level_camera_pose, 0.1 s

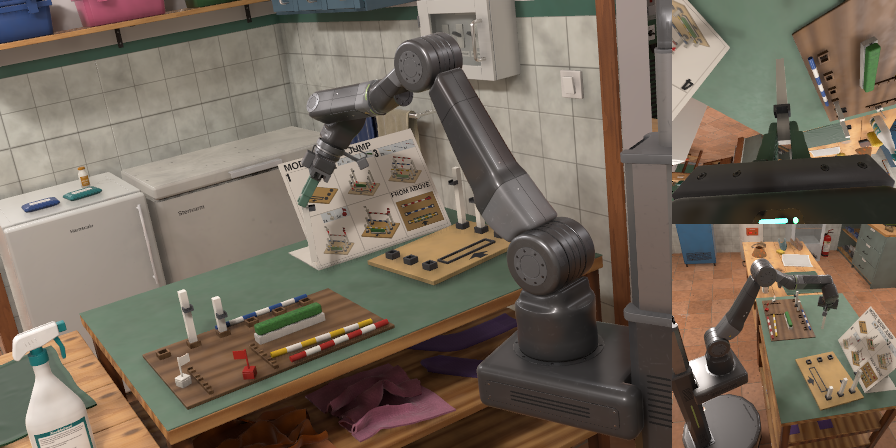R -163 536 1909, -59 81 -5, 8 0 -100, 15. Base. Camera 763, -5 30 95, 99 16 0
R459634727441581495508500400015 B500500500

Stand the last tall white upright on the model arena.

R471634734443581487523500403000
